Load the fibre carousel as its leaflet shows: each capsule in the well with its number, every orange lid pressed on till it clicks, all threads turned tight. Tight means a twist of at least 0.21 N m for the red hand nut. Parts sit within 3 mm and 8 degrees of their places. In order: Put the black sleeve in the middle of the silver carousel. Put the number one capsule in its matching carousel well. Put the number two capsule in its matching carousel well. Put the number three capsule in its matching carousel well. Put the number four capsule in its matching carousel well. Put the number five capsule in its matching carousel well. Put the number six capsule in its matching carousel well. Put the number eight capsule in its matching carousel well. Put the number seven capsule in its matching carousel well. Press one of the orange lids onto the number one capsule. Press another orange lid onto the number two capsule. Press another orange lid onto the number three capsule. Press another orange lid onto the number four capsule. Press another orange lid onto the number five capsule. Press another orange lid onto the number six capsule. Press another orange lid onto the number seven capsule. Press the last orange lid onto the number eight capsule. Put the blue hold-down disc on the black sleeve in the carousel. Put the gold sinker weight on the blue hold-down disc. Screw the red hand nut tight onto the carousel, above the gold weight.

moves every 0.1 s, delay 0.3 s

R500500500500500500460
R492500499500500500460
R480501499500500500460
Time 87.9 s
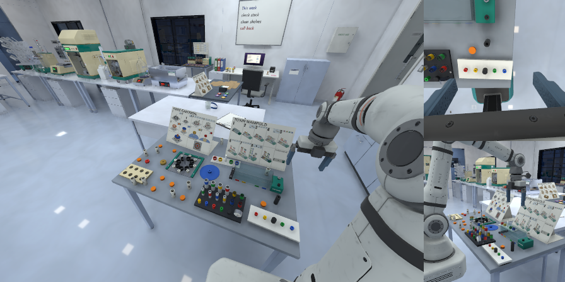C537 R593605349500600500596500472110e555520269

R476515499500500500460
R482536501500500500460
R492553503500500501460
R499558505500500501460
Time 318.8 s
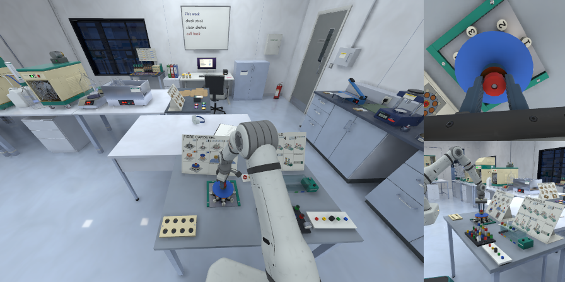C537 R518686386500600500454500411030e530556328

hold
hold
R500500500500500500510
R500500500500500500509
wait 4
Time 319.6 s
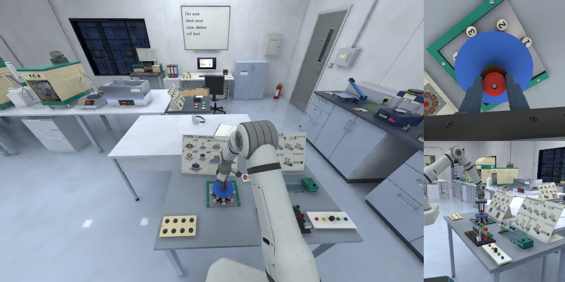C537 R518686386500600500454500411036e530556328

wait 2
R500488500
R500475500500501500521
R501462495
R502457489
R504456481
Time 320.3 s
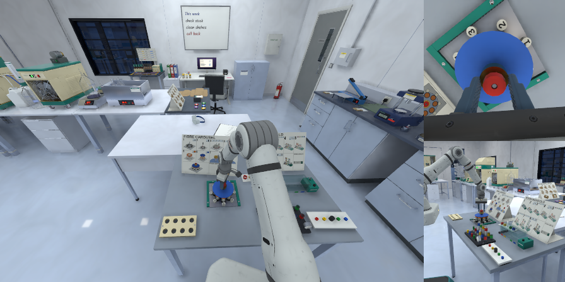C537 R518685386500600500454500411039e530555327

R505459474
R506466471
R506474471
R505488477
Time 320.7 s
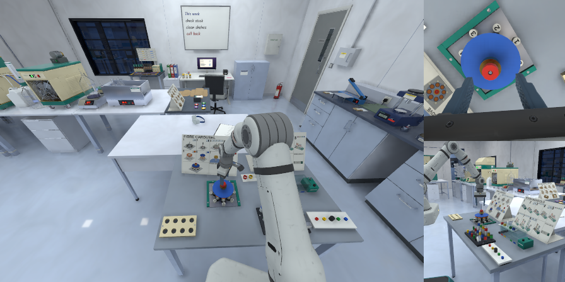C537 R518671383500600500454500411060e532544317

R503499485
R501503493
hold
hold
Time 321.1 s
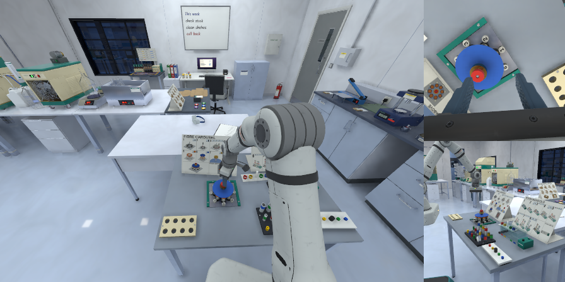C537 R521658371500600501454501411060e535535306

hold
hold
hold
hold
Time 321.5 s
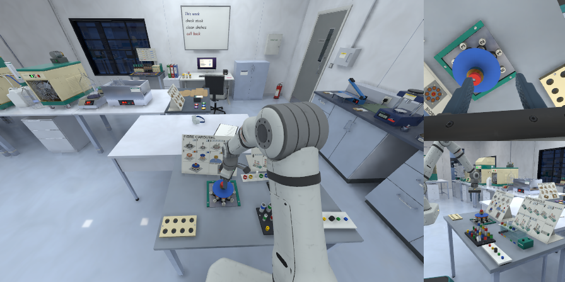C537 R521659369500600500454500411060e535534305

hold
hold
hold
hold
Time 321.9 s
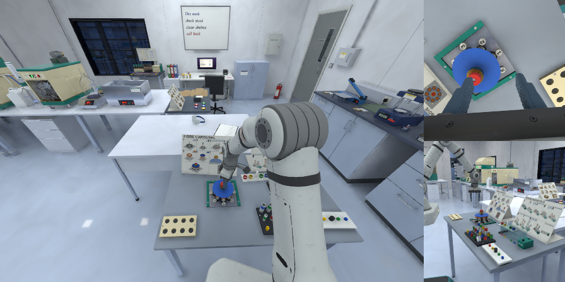C537 R521659369500600500454500411060e535534305

hold
hold
hold
hold
